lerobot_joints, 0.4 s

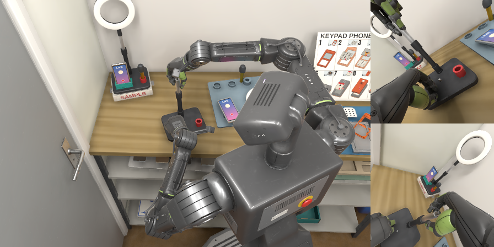R joints 99 16 -89 84 70 -70 51, 562 30 214, 1 0 -100, 93 37 1, 19, tips 15 30 124, 24 63 125, 6 65 126, -10 43 56, -22 41 51. L joints 19 18 -37 120 -3 -78 36, 482 79 32, 29 -4 -95, -95 13 -30, 1, tips 15 -40 123, 24 -56 125, 6 -56 125, -10 -40 66, -22 -39 60. Torso joints 453. Base. Camera -313 385 1148, 57 -24 -78, -45 -89 -5
{"right_j1.pos": 99.5, "right_j2.pos": 15.7, "right_j3.pos": -89.1, "right_j4.pos": 84.2, "right_j5.pos": 70.2, "right_j6.pos": -69.9, "right_j7.pos": 51.3, "right_grip.pos": 20, "right_thumb_x.pos": 15.1, "right_thumb_y.pos": 30.2, "right_thumb_z.pos": 124.1, "right_index_x.pos": 23.5, "right_index_y.pos": 63.1, "right_index_z.pos": 124.7, "right_middle_x.pos": 5.9, "right_middle_y.pos": 64.8, "right_middle_z.pos": 125.6, "right_ring_x.pos": -10.0, "right_ring_y.pos": 42.8, "right_ring_z.pos": 56.0, "right_little_x.pos": -21.9, "right_little_y.pos": 41.5, "right_little_z.pos": 51.1, "left_j1.pos": 18.9, "left_j2.pos": 18.2, "left_j3.pos": -37.1, "left_j4.pos": 120.4, "left_j5.pos": -3.5, "left_j6.pos": -78.2, "left_j7.pos": 35.9, "left_grip.pos": 1, "left_thumb_x.pos": 15.1, "left_thumb_y.pos": -40.4, "left_thumb_z.pos": 123.0, "left_index_x.pos": 23.5, "left_index_y.pos": -56.4, "left_index_z.pos": 125.3, "left_middle_x.pos": 6.3, "left_middle_y.pos": -56.4, "left_middle_z.pos": 125.0, "left_ring_x.pos": -9.9, "left_ring_y.pos": -39.8, "left_ring_z.pos": 66.2, "left_little_x.pos": -21.5, "left_little_y.pos": -38.9, "left_little_z.pos": 60.0, "t1.pos": 452.9, "forward.pos": 0.0, "left.pos": 0.0, "turn_left.pos": 0.0}

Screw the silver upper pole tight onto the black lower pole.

{"right_j1.pos": 93.4, "right_j2.pos": 17.4, "right_j3.pos": -80.5, "right_j4.pos": 71.6, "right_j5.pos": 96.2, "right_j6.pos": -64.2, "right_j7.pos": -10.3, "right_grip.pos": 19, "right_thumb_x.pos": 15.0, "right_thumb_y.pos": 31.2, "right_thumb_z.pos": 124.0, "right_index_x.pos": 23.6, "right_index_y.pos": 61.3, "right_index_z.pos": 125.5, "right_middle_x.pos": 5.9, "right_middle_y.pos": 62.2, "right_middle_z.pos": 125.5, "right_ring_x.pos": -9.9, "right_ring_y.pos": 40.0, "right_ring_z.pos": 66.3, "right_little_x.pos": -21.5, "right_little_y.pos": 38.7, "right_little_z.pos": 59.7, "left_j1.pos": 18.1, "left_j2.pos": 18.3, "left_j3.pos": -37.6, "left_j4.pos": 118.8, "left_j5.pos": -3.9, "left_j6.pos": -77.0, "left_j7.pos": 36.2, "left_grip.pos": 23, "left_thumb_x.pos": 14.7, "left_thumb_y.pos": -19.8, "left_thumb_z.pos": 127.1, "left_index_x.pos": 23.6, "left_index_y.pos": -56.0, "left_index_z.pos": 125.5, "left_middle_x.pos": 6.3, "left_middle_y.pos": -56.5, "left_middle_z.pos": 124.8, "left_ring_x.pos": -9.9, "left_ring_y.pos": -39.7, "left_ring_z.pos": 66.1, "left_little_x.pos": -21.3, "left_little_y.pos": -38.9, "left_little_z.pos": 60.1, "t1.pos": 452.0, "forward.pos": 0.1, "left.pos": 0.0, "turn_left.pos": 0.0}
